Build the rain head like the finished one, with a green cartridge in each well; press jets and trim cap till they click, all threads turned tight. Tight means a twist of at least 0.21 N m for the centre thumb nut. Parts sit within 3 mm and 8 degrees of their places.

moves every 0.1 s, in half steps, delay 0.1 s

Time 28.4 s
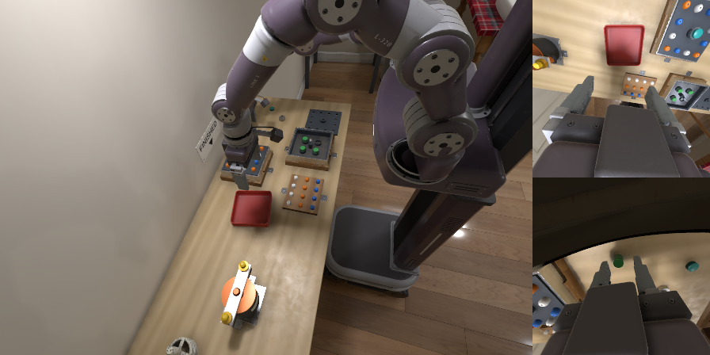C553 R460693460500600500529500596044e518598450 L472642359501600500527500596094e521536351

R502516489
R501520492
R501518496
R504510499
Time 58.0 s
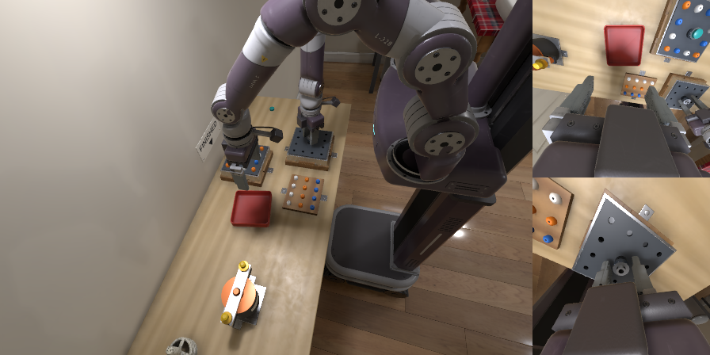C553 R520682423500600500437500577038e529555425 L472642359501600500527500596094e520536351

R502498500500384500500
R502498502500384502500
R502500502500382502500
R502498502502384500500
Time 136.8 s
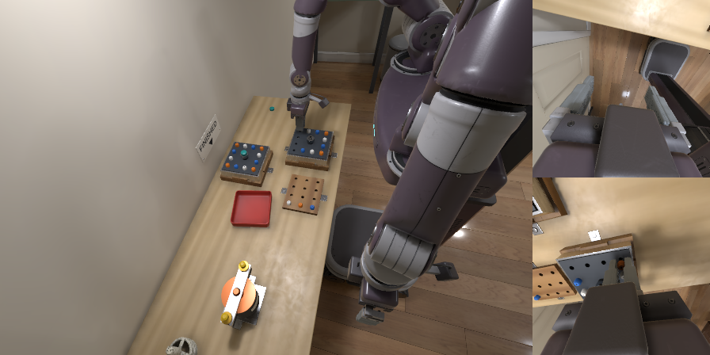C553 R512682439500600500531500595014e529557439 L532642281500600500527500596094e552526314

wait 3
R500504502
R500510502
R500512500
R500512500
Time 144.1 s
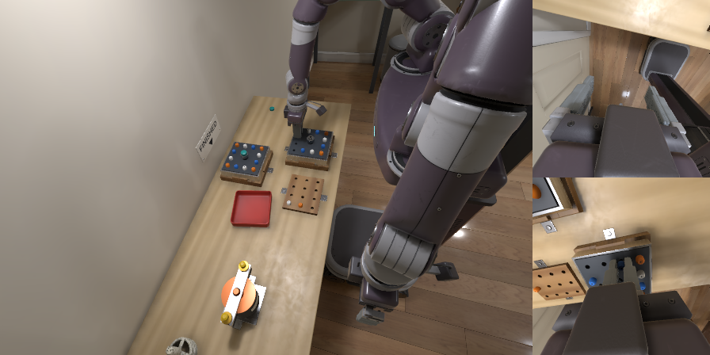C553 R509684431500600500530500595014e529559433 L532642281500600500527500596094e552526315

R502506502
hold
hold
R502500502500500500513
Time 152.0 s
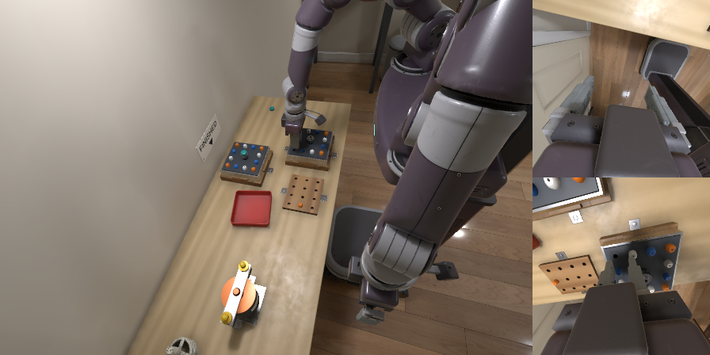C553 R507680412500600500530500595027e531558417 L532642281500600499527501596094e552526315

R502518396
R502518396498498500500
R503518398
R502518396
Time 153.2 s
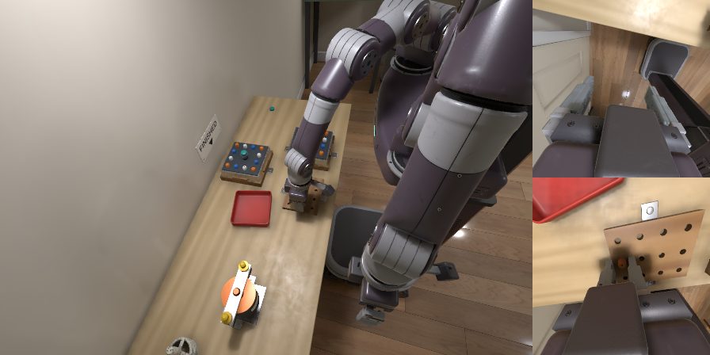C553 R507697361500600501529499596027e536582386 L532642281500600500527500596094e552526315

hold
hold
R502500500500500500473
hold
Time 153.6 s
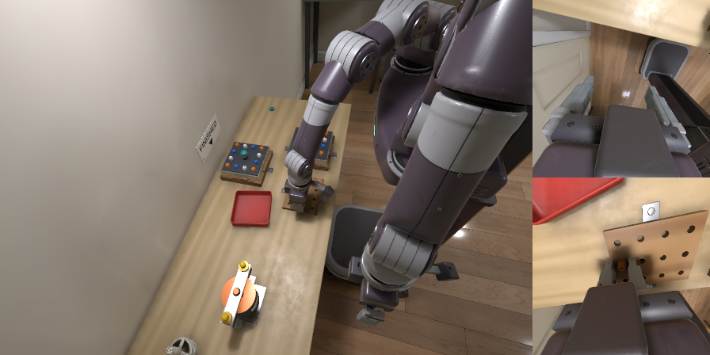C553 R507697361500600500529500596015e536582386 L532642281500600500527500596094e552526315

hold
hold
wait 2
R500486500
R500474502
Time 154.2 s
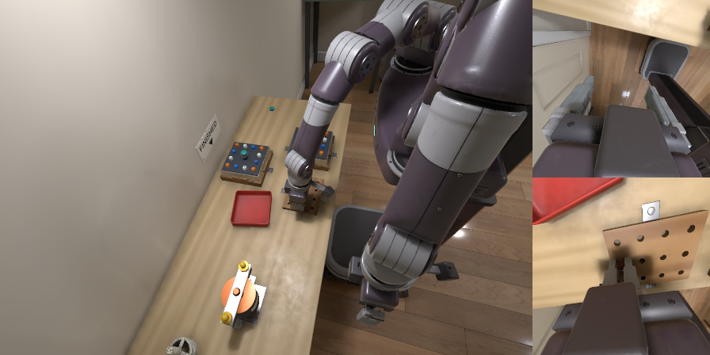C553 R507697361500600501529499596013e536581386 L532642281500600500527500596094e552526315

R500470512
R501474528
R500474557
R498472584500502500500
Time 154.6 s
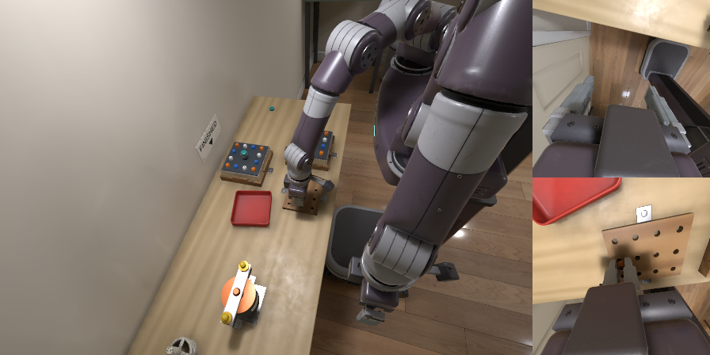C553 R506691365500600500529500596013e536574391 L532642281500600500527500596094e552526315

R497470600
R498472606
R498472608
R498474606
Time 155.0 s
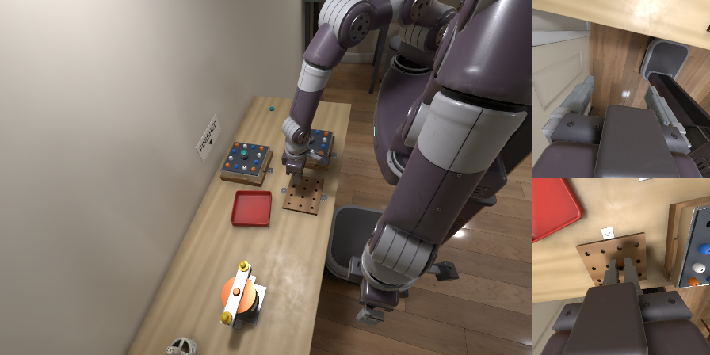C553 R505685386500600499530501595013e533564404 L532642282500600500527500596094e552526315

R498474606
R499476600502502500500
R499486585
R497496565
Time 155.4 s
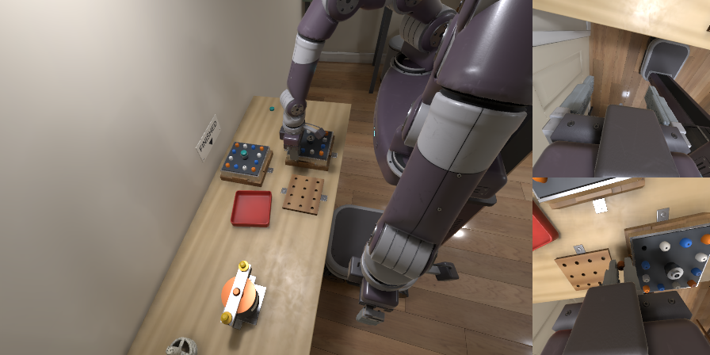C553 R505680408499600499530501595013e531558418 L532642281500600500527500596094e552526315

R501508538
R501514518
R501510506
R502502502
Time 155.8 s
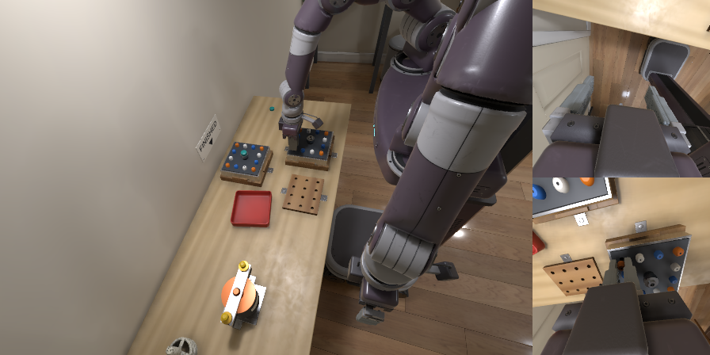C553 R504682415500600500530500595013e530560421 L532642281500600500527500596094e552526314

hold
hold
hold
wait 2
R502504502
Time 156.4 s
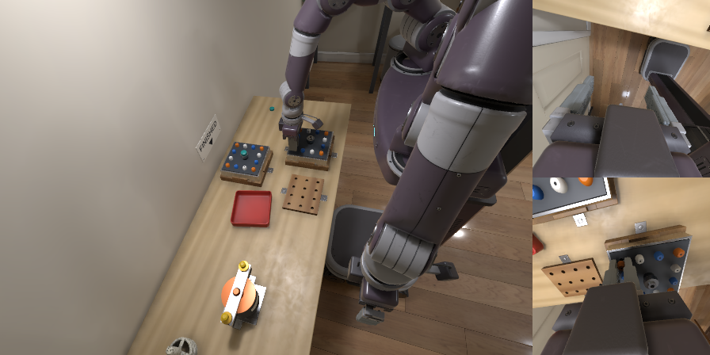C553 R504682415500600500530500595013e530560421 L532642281500600500527500596094e552526315

R502510502
R502514502
R502512502
R502506502
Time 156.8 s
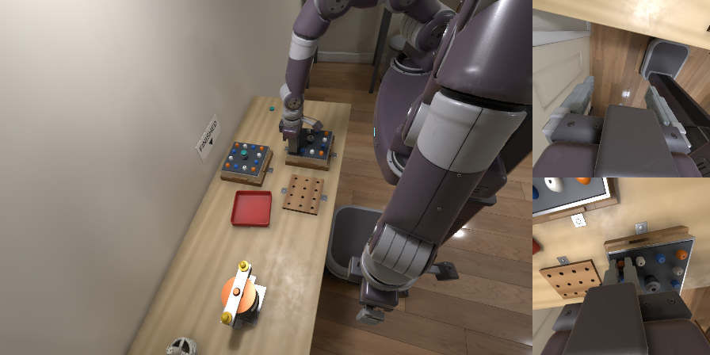C553 R504685415500600500530500595013e529562421 L532642281500600500527500596094e552526315

R502500500500500500500
hold
hold
R500498502500500500513
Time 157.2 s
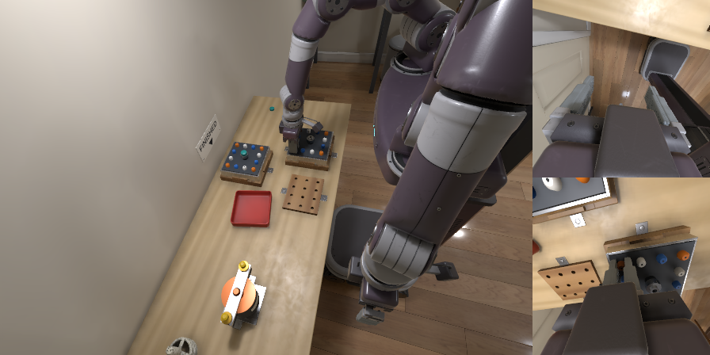C553 R504685415500600500530500595013e529563421 L532642281500600500527500596094e552526315

hold
hold
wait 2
R502490502
R504480501
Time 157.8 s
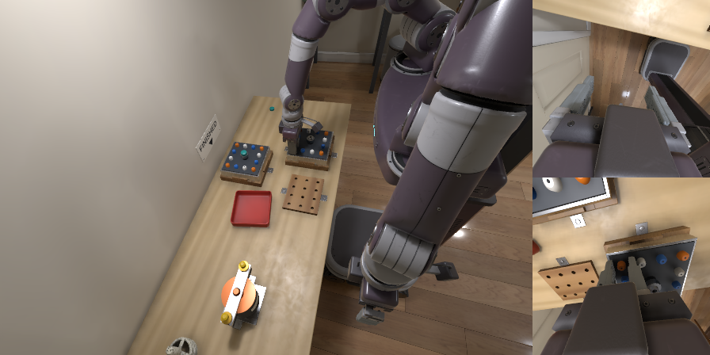C553 R504685415500600500530500595026e529562421 L532642281500600500527500596094e552526315

R508478499
R514482498500500500474
R527490493
R537500490
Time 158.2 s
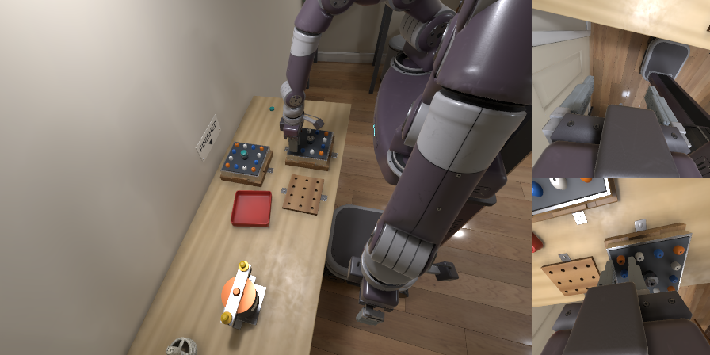C553 R506681414500600500530500595000e531558420 L532642281500600500527500596094e552526315

R533504490
R523504494
R510508498
R504512501
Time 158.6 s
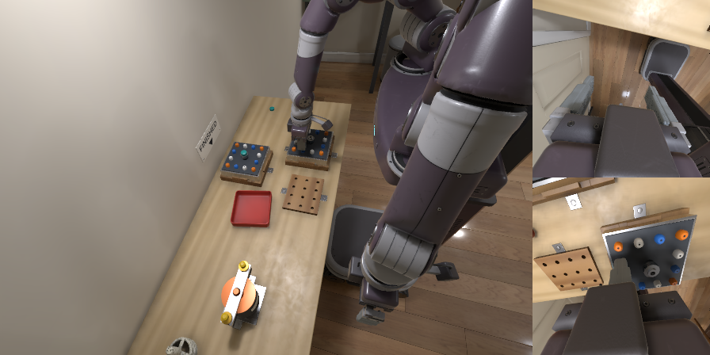C553 R512682412500600500531500595000e532558418 L532642281500600500527500596094e552526315

R502516502
R502520502
R502520502
hold
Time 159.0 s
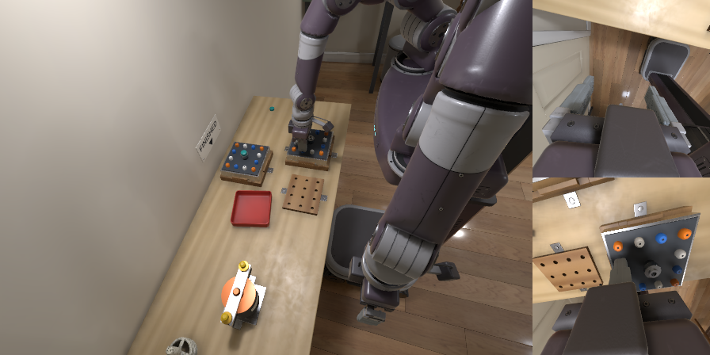C553 R512683412500600500531500595000e532559418 L533642281500600500527500596094e552526314

hold
R504504501
R512490498
R533486492 L500496502
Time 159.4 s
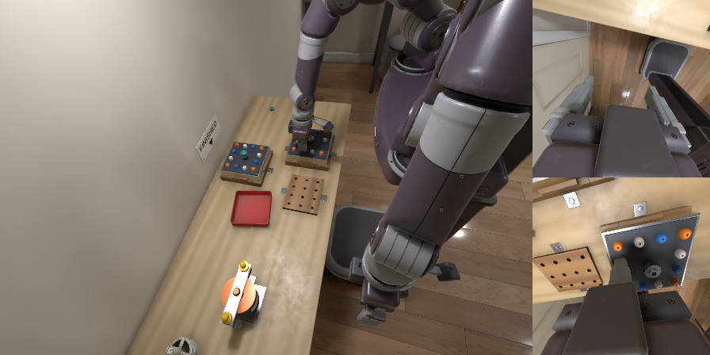C553 R513683412500600500531500595000e533558418 L532642281500600500527500596094e552527315

R548490486
R541504489
R519514495
R506518501
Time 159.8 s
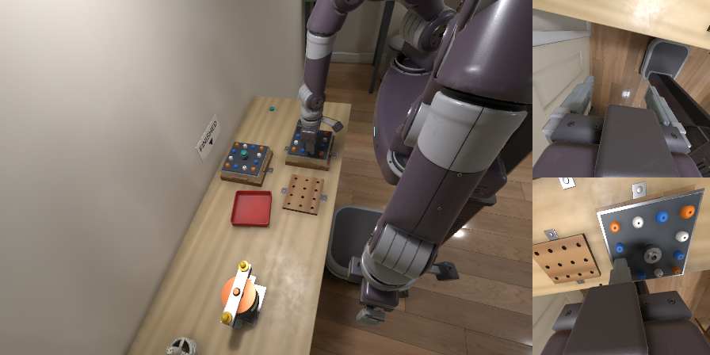C553 R520683410500600500530500595000e535557415 L532642281500600500527500596094e552526315

R502520502
hold
hold
R504502501
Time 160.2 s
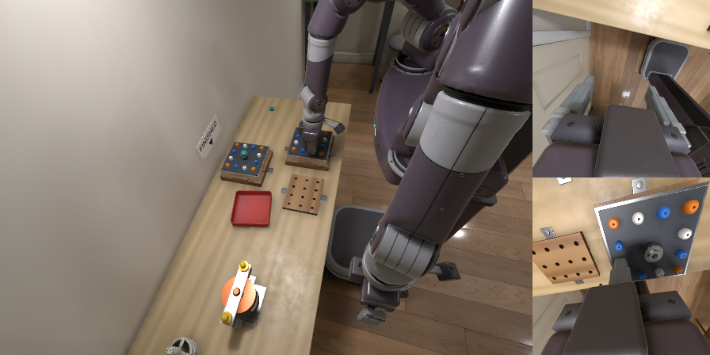C553 R520683409499600500530500595000e535558415 L533642281500600500527500596094e552526314

R512488498
R533486490
R548492486
R541504491
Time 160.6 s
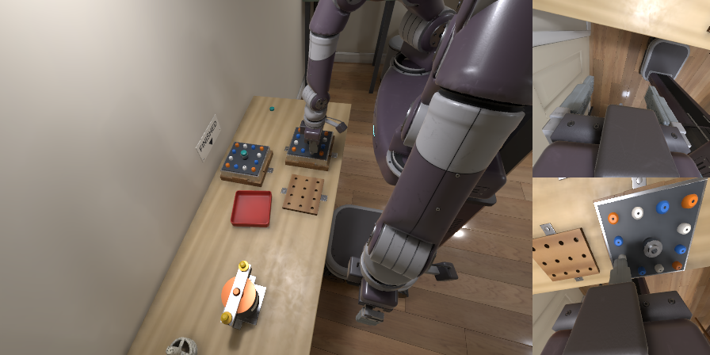C553 R525682408500600500530500595000e538555413 L532642281500600500527500596094e552526315

R520514497
R506520499
R500518502
R500518502
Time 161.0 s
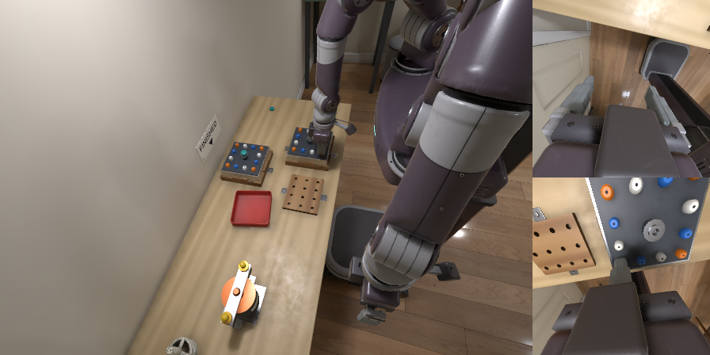C553 R528683407500600500531500595000e538557412 L532642281500600500527501596094e552526315

hold
hold
hold
R503502504
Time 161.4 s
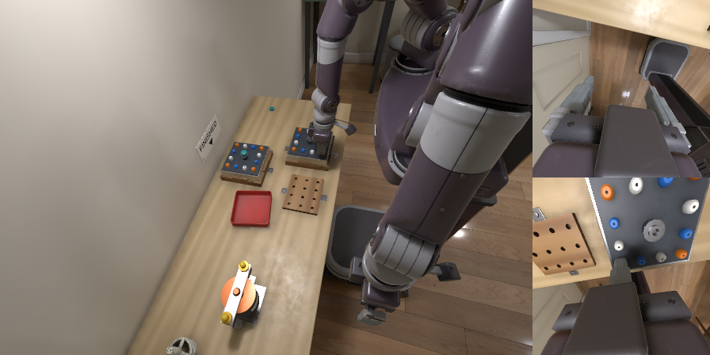C553 R528683407500600500531500595000e538557412 L532642281500600500527500596094e552526314

R504488511
R512486532
R516492548e483488529 Le500500502
R515504538e478502524
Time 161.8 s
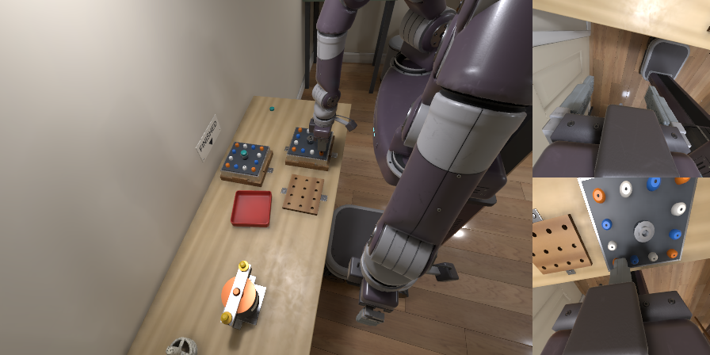C553 R530681413500600500530500595000e537554416 L532642281500600500527500596094e552526315

R505514519e486514511
R501520506e490520500
R502518502
R502520502
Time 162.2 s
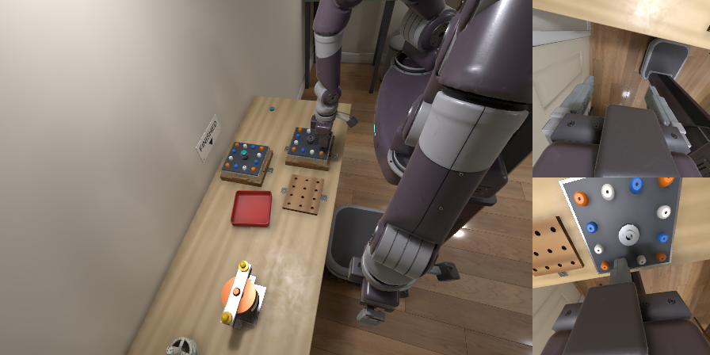C553 R531683415500600500530500595000e535556417 L532642281500600500527500596094e552527315

hold
hold
hold
R503502504
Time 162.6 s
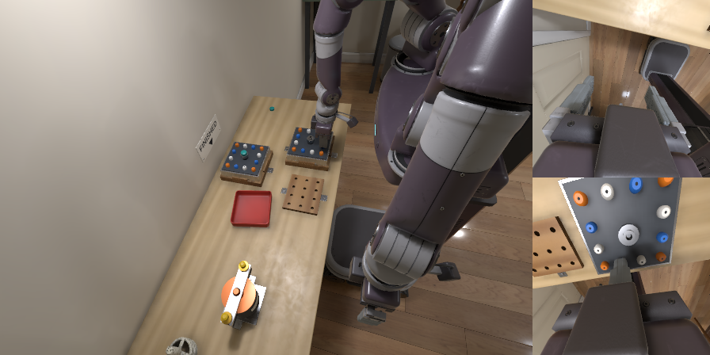C553 R531683415500600500531500595000e535556417 L532642281500600500527500596094e552527315

R504488511
R512486532
R516492548
R515506538
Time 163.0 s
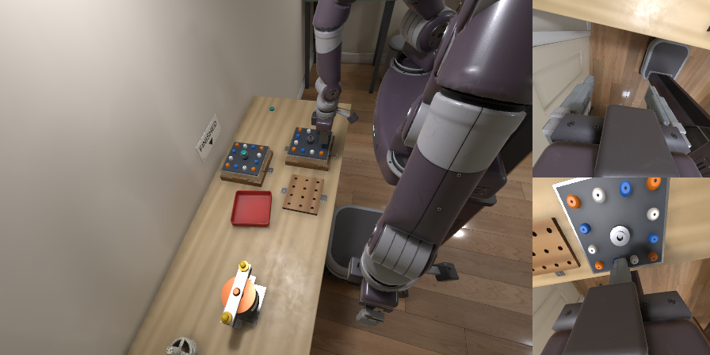C553 R533681421500600500530500595000e536554422 L532642281500600500527500596094e553527315

R507516519
R501518506
R500518502
R500518502
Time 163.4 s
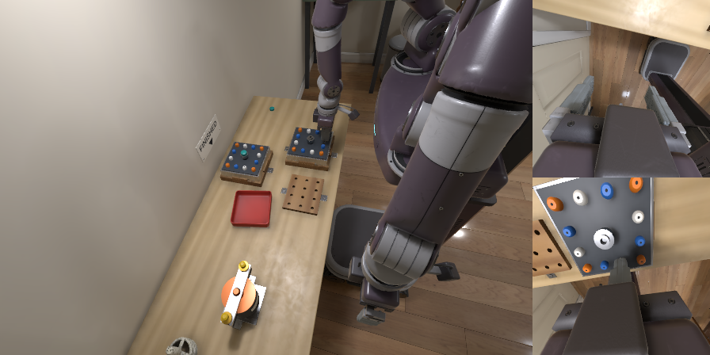C553 R534683423500600500530500595000e534556424 L532642281500600500527500596094e552527315

hold
hold
hold
R501502504
R504490511
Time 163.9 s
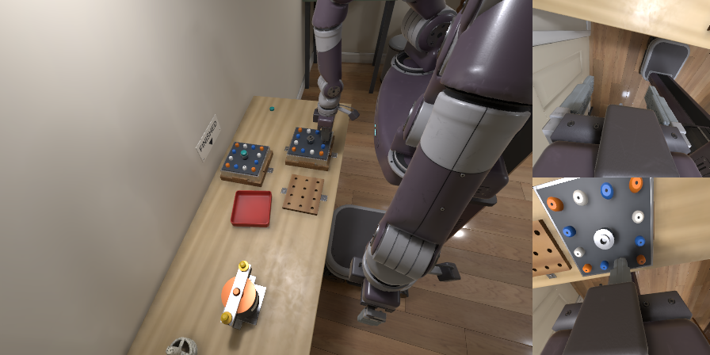C553 R534683423500600500530500595000e534556424 L532642281500600500527500596094e553527315

R510486533
R516490548
R514504536
R507516517
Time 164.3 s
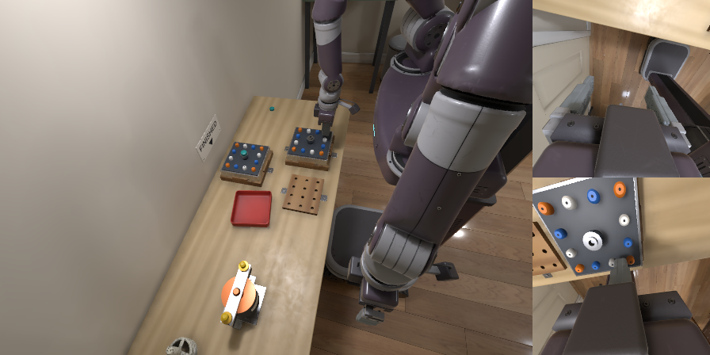C553 R536681430500600500531500595000e535555432 L532642282500600500527500596094e553527315

R501520506
R500518502
R500518502
hold
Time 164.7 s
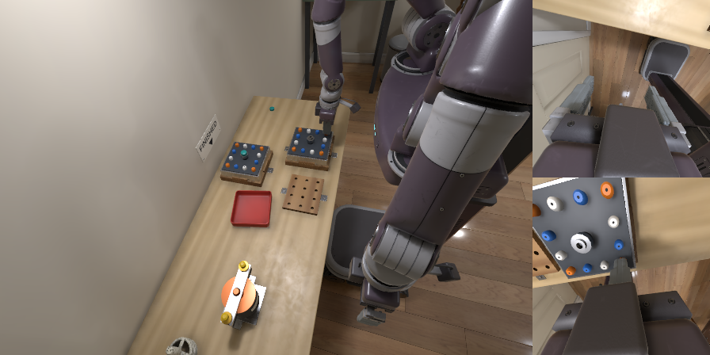C553 R536683431500600500530500595000e534556432 L532642281500600500527500596094e552527315

hold
hold
R498504502
R491490506
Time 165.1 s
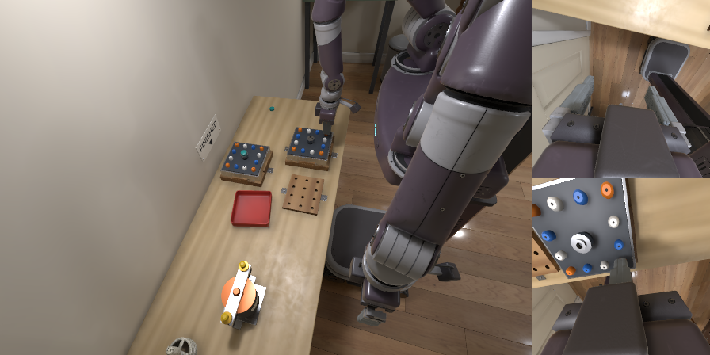C553 R536683431500600500530500595000e534556432 L532642281500600500527500596094e553527315

R469486511
R454492516
R466504512
R485514507
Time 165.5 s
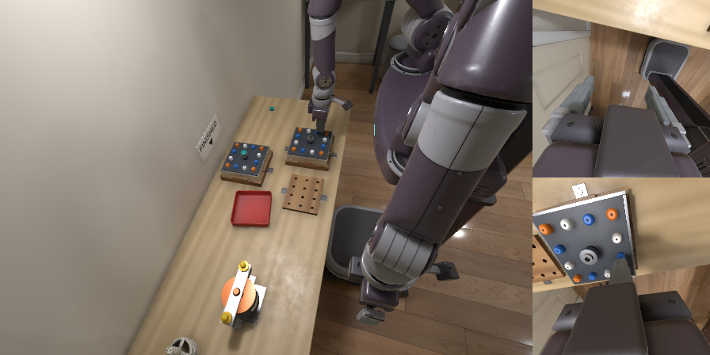C553 R529682434500600500531500595000e534555435 L532642281500600500527500596094e553527315

R496518503
R500518502
R500520502
hold
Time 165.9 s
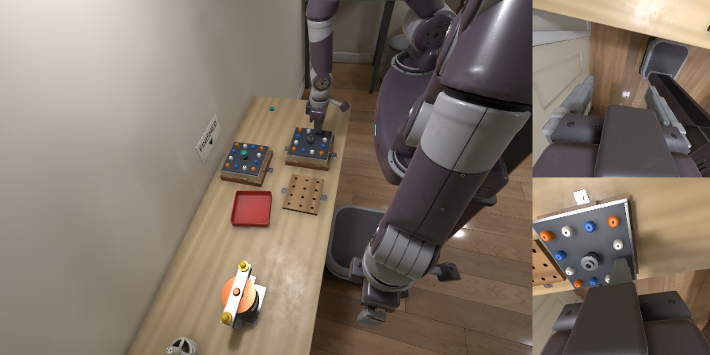C553 R528683434500600500530500595000e533556435 L533642281500600500527500596094e552527315

hold
hold
R496504503
R491490506
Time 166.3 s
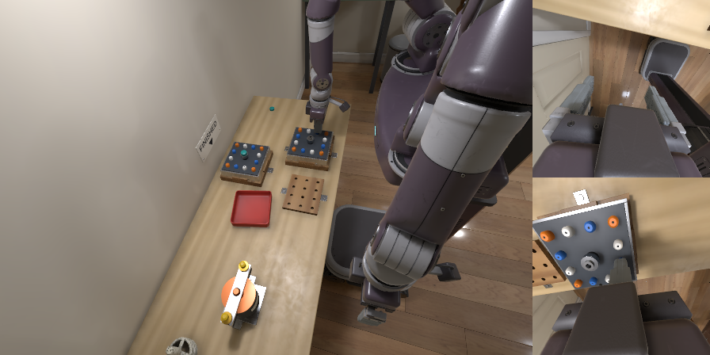C553 R528683434500600500530500595000e533556435 L532642281500600500527500596094e553527315

R470486513
R456492516
R466504512e497512509 Le499500496
R485514507
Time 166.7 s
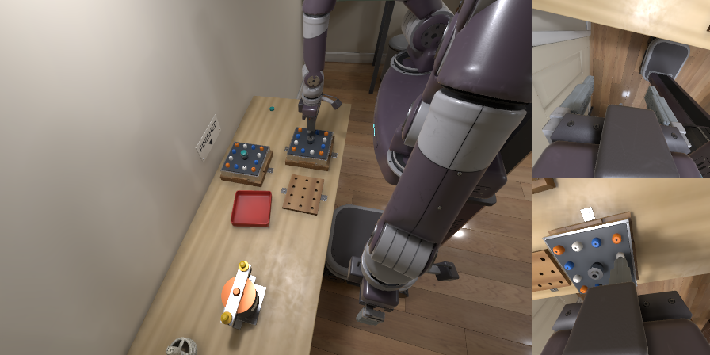C553 R521682436500600500530500595000e533556437 L532642281500600500527500596094e552527315

R496518503
R502520502
R502520502
hold
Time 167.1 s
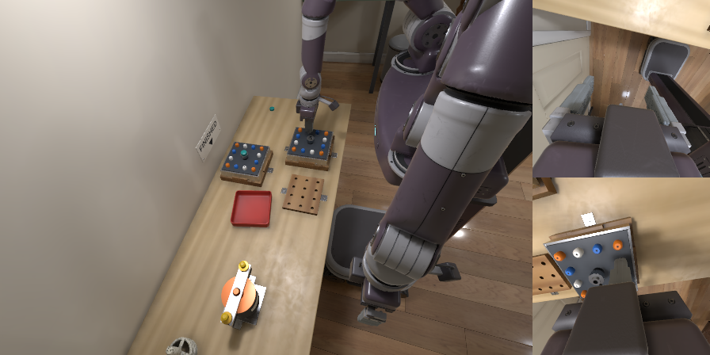C553 R520683436500600500530500595000e532557437 L533642281500600500527500596094e552527315

hold
R498504502
R491490506
R469486511
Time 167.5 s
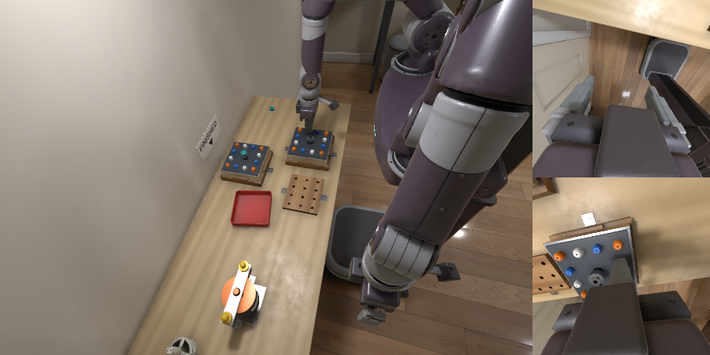C553 R519683437500600500530500595000e533557437 L532642281500600500527500596094e552527315

R456492516
R468504514
R485514507
R496518503
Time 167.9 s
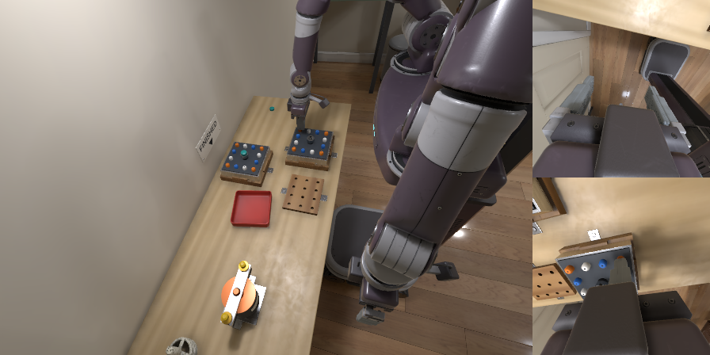C553 R512683439501600500531500595000e531558439 L532642281500600500527500596094e552527315

R500518502
R500520502
hold
hold
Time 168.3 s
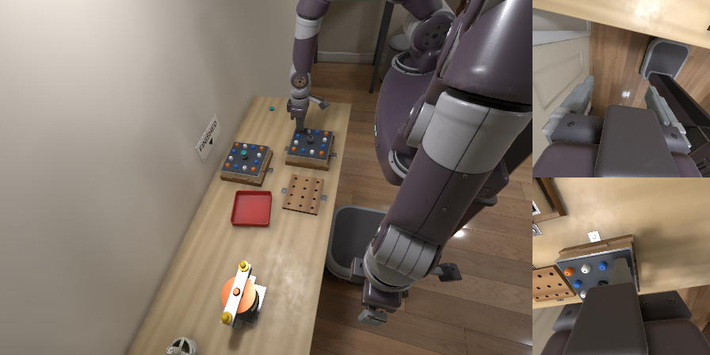C553 R512683439500600500530500595000e531559439 L533642281500600500527500596094e552527315

R500504498
R499490492
R491486471
R488490453
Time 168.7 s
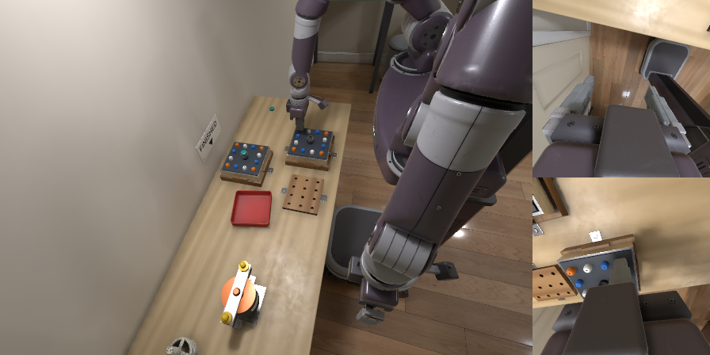C553 R511682436500600500530500595000e531557437 L532642282500600499527501596094e552527315

R492504463
R497514482
R499520496
R500520502
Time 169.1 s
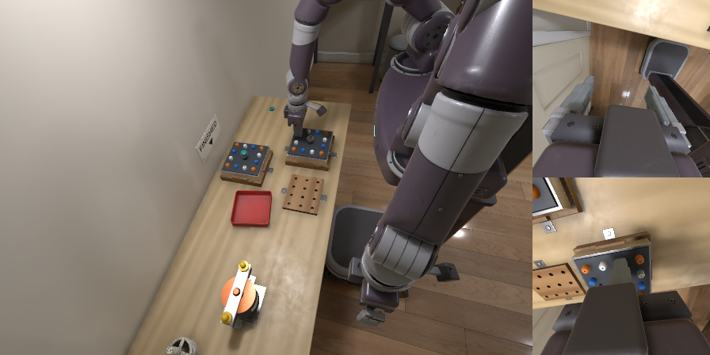C553 R509683431500600500531500595000e530559433 L532642281500600500527500596094e552526315

R502520502
hold
hold
hold
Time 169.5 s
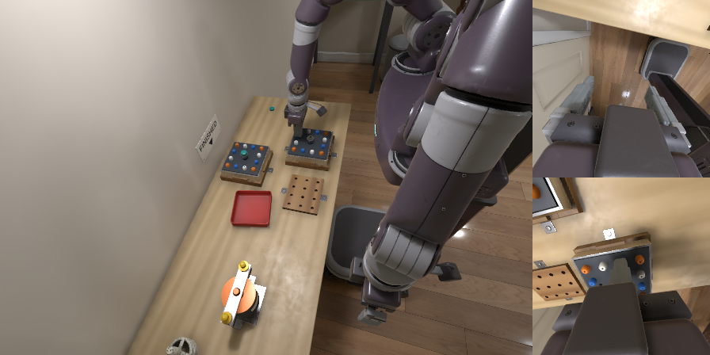C553 R509683431500600500531500595000e530559433 L533642281500600500527500596094e552527315

R502504498
R499490492
R491486471
R486490454
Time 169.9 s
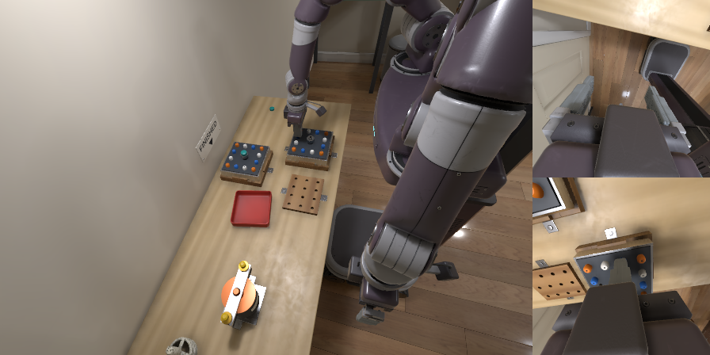C553 R508682428500600500530500595000e531558430 L532642282500600499527501596094e552527315

R492504463
R497514484
R500520498
R500520502
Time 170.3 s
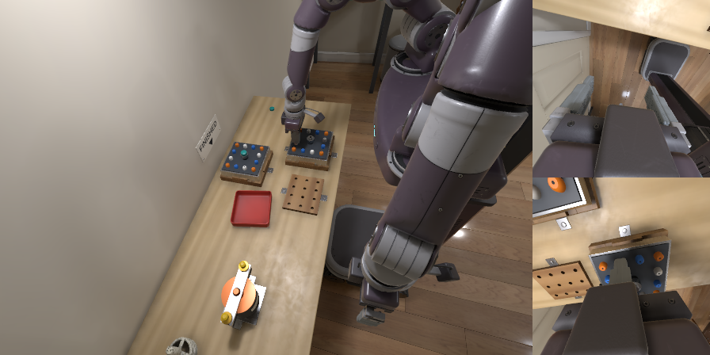C553 R507683423500600500530500595000e530560427 L532642281500600500527500596094e552526315

R502522502
hold
hold
hold
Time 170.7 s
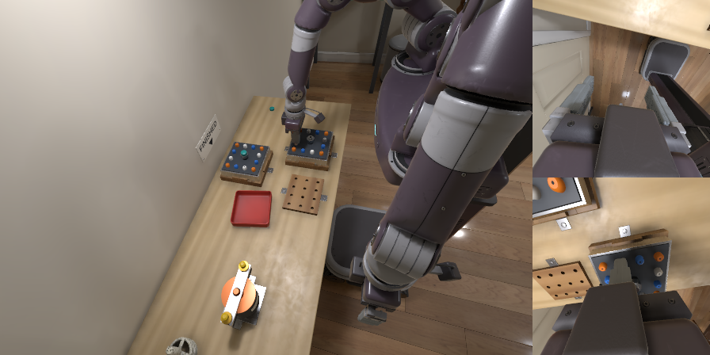C553 R507683423500600500531500595000e530560427 L533642281500600500527500596094e552527315

R500504498
R499490492
R491486469
R488490453
